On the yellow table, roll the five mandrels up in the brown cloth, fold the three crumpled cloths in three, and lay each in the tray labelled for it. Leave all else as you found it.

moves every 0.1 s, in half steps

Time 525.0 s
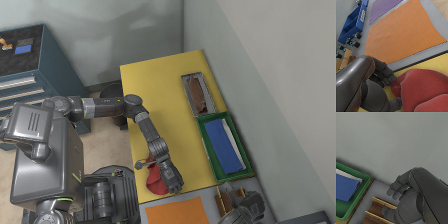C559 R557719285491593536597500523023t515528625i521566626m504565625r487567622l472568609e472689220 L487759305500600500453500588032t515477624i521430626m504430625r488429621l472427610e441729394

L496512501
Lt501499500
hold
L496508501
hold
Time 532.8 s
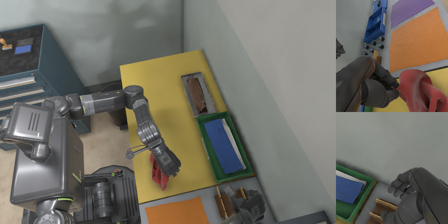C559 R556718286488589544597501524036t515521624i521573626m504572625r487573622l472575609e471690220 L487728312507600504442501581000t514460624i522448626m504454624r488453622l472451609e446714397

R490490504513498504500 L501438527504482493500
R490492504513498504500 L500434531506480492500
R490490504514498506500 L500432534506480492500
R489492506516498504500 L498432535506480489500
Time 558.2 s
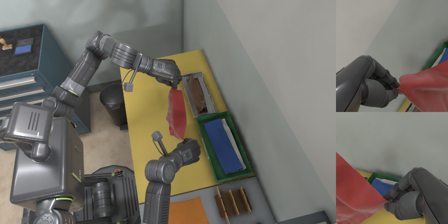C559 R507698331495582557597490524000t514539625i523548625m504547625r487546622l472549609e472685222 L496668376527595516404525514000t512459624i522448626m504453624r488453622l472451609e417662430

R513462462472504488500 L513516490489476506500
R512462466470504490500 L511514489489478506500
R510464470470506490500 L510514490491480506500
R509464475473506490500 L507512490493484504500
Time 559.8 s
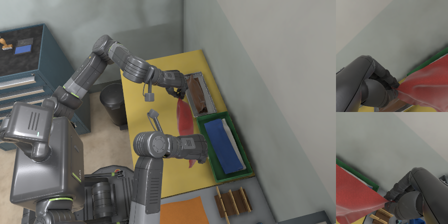C559 R513677315516599505596483521000t514540624i523548625m504547625r487546622l472549609e470660233 L501677370517598504404518479000t512459624i522448626m504452625r488453622l472451609e426663423

R500492497
R499496499
hold
hold
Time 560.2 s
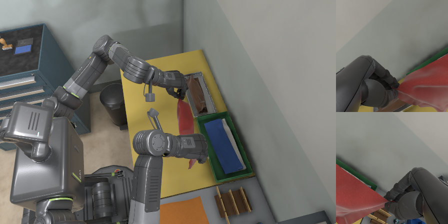C559 R513677315517599503596483521000t514540624i523548625m504547625r487546622l472549609e470659233 L501677370517598504404517479000t512459624i522448626m504452625r488453622l472451609e426663423

hold
hold
R497498500
hold
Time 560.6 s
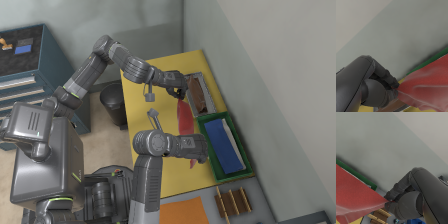C559 R513677315517599503596483521000t514540624i523548625m504547625r487546622l472549609e470659233 L501677370517598504404517479000t512459624i522448626m504452625r488453622l472451609e426663423

hold
hold
hold
hold
hold
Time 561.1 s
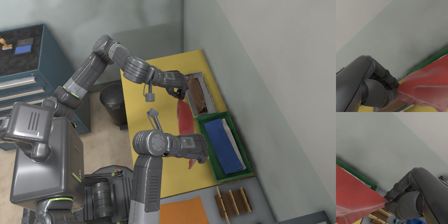C559 R513677315517599503596483521000t514540624i523548625m504547625r487546622l472549609e470659233 L501677370517598504404517479000t512459624i522448626m504452625r488453622l472451609e426663423

hold
R501500499 L500500500
R506502497 L504504501
R510506496 L510510501e501500499
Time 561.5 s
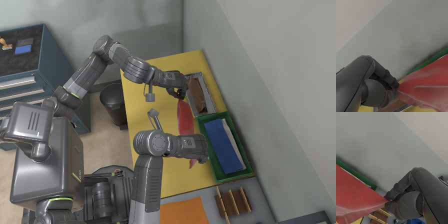C559 R514677315517599503596483521000t514540624i523548625m504547625r487546622l472549609e470660233 L502677370517598504404517479000t512459624i522448626m504452625r488453622l472451609e426663423

R514510494500498500500 L514514503
R517512494 L516514504
R518514496 L516514504
R520514497 L517516503
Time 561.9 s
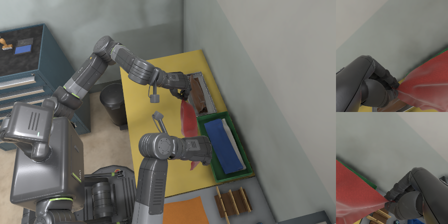C559 R517680314517599503596483522000t514540624i523548625m504547625r487546622l472549609e471661233 L505680371517599504404517479000t512459624i522448626m504452625r488453622l472451609e427664423

R520514500501500499500 L518518504
R520514500 L520516506
R518514502 L518516507
R520514503 L518514507
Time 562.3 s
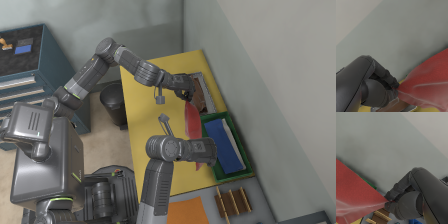C559 R522683314517598504596483522000t514540624i523548625m504547625r487546622l472549609e472664233 L509684372517599504404517479000t512459624i522448626m504452625r488453622l472451609e428666422

R520514503 L518516507
R517514503 L517514506
R514514503 L514512506
R513510502 L511508506
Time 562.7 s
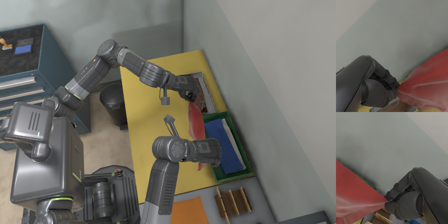C559 R525686315517598504596483522000t514540624i523548625m504547625r487546622l472549609e473665234 L513687373517599504404517479000t512459624i522448626m504452625r488453622l472451609e429668422

R510506501 L507506504
R504502501 L504502501
hold
hold
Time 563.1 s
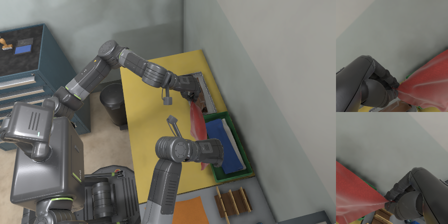C559 R527688315517598504596483522000t514540624i523548625m504547625r487546622l472549609e473666234 L514688374517599504404517479000t512459624i522448626m504452625r488453622l472451609e430669422

hold
hold
L497498500
hold
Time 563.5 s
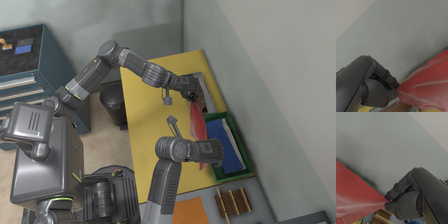C559 R527688315517598504596482522000t514540624i523548625m504547625r487546622l472549609e473666234 L514688374517598504404517479000t512459624i522448626m504452625r488453622l472451609e430669422

hold
hold
hold
hold
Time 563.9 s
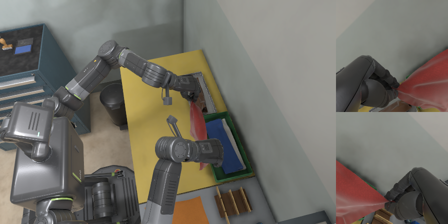C559 R527688315517598504596482522000t514540624i523548625m504547625r487546622l472549609e473666234 L514688374517598504404517479000t512459624i522448626m504452625r488453622l472451609e430669422

hold
hold
hold
hold
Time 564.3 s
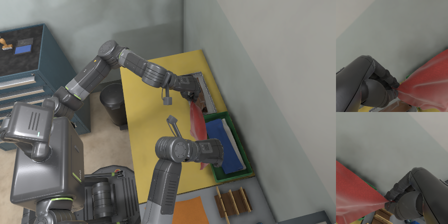C559 R527688315517598504596482522000t514540624i523548625m504547625r487546622l472549609e473666234 L514688374517598504404517479000t512459624i522448626m504452625r488453622l472451609e430669422

hold
hold
hold
hold
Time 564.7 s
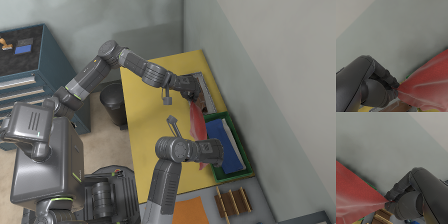C559 R527687315517598504596482522000t514540624i523548625m504547625r487546622l472549609e473666234 L514688374517598504404517479000t512459624i522448626m504452625r488453622l472451609e430669422

hold
R499498499 L497502500
R500500500 L499506501
R501502499 L499512501
R503504500 L501516501
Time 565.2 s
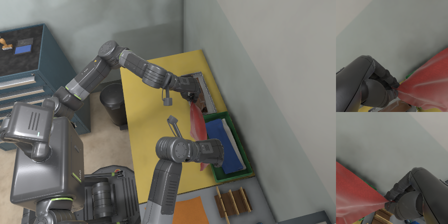C559 R527688315517598504596482522000t514540624i523548625m504547625r487546622l472549609e473666234 L514689374517598504404517479000t512459624i522448626m504452625r488453622l472451609e430670422

R503504500 L504520501
R506504500 L507520504
R508506503 L508520506
R511506503 L508516506
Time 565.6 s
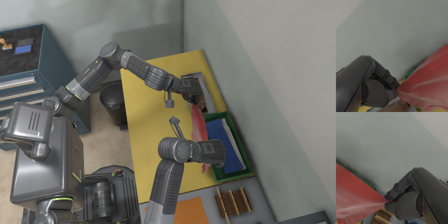C559 R529689315517598504596483522000t514540624i523548625m504547625r487546622l472549609e474667234 L516694375517598504404517479000t512458624i522448626m504452625r488453622l472451609e430672423

R514506503 L511514503
R514504503 L514510503
R517504503 L518510504e506502494
R521502504 L521508504
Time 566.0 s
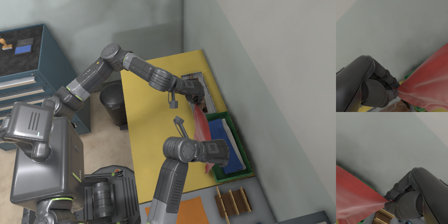C559 R533691316517598504596483522000t514540624i523548625m504547625r487546622l472549609e474668236 L519697376517599504404517479000t512458624i522448626m504452625r488453622l472451609e431673422

R523502506 L523504506
R523504506 L523504506501500499500
R523504506 L523504506
R521504504500502497500 L523504506500500497500
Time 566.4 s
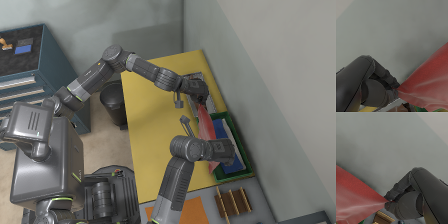C559 R537692317517598504596483522000t514540624i523548625m504547625r487546622l472549609e475668238 L524698377517598504404518479000t512458624i522448626m504452625r488453622l472451609e433674420

R520502506 L521504504500500497500
R520502506501500496500 L518502504501500496500
R518500504 L517502503501500496500
R516502502500500497500 L516500504
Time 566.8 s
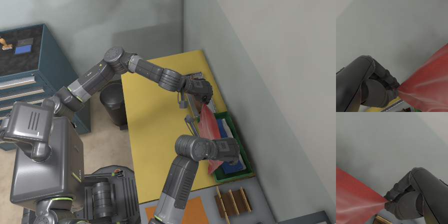C559 R542693318519598504596481521000t514540624i523548625m504547625r487546622l472549609e476669240 L528699378519598505404520479000t512458624i522448626m504452625r488453622l472451609e434675419

R511500503500500497500 L511500503500500497500
R508500503500500497500 L507498501500500497500
L503498500500500497500
hold
hold
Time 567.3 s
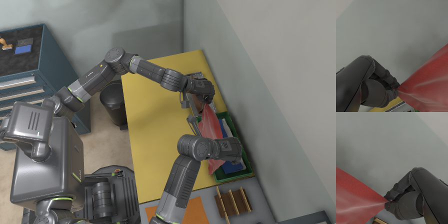C559 R543693319520598504596480521000t514540624i523548625m504547625r487546622l472549609e476670241 L530699378521598505405521479000t512458624i522448626m504452625r488453622l472451609e435675418

hold
hold
hold
R501498501 L501500501
R506500503501500499500 L506502503
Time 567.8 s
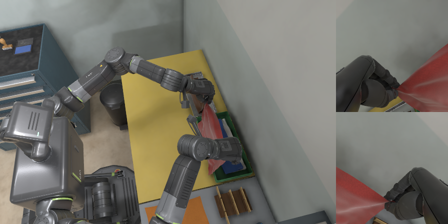C559 R544693319520598504596479521000t514540624i523548625m504547625r487546622l472549609e476670241 L530699379521598505405521479000t512458624i522448626m504452625r488453622l472451609e435675419

R511502503 L511504503
R514504503500500497500 L516506504501500499500
R518504504500500497500 L520508506
R521504504500500497500 L523510506500500497500
